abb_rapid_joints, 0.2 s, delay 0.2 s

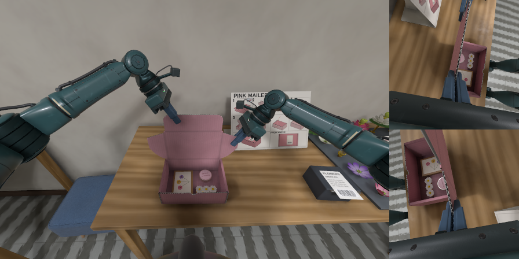R joints 72 41 -68 78 102 -79 -58, 546 -163 174, 0 53 -85, 100 -1 0, 2. L joints 85 26 -68 74 101 -86 -42, 549 53 281, -1 -50 -87, -100 1 1, 2. Torso joints 416. Base. Camera 116 -1 558, 80 -1 -60, -2 -100 0
T_ROB_R: MoveAbsJ [72.2,41.4,-68.4,77.9,101.6,-78.8,-57.6], vmax, fine, tool0;
T_ROB_R: g_MoveTo 2.1;
T_ROB_L: MoveAbsJ [85.1,26.0,-68.1,74.0,101.0,-86.0,-42.3], vmax, fine, tool0;
T_ROB_L: g_MoveTo 2.1;
Set_torso [415.7];
Set_base [0.0,0.0,0.0];

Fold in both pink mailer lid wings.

T_ROB_R: MoveAbsJ [72.2,41.4,-68.4,78.0,101.6,-78.7,-57.6], vmax, fine, tool0;
T_ROB_R: g_MoveTo 0.0;
T_ROB_L: MoveAbsJ [84.3,32.6,-69.7,89.1,93.5,-76.7,-39.0], vmax, fine, tool0;
T_ROB_L: g_MoveTo 0.4;
Set_base [0.1,0.1,0.0];
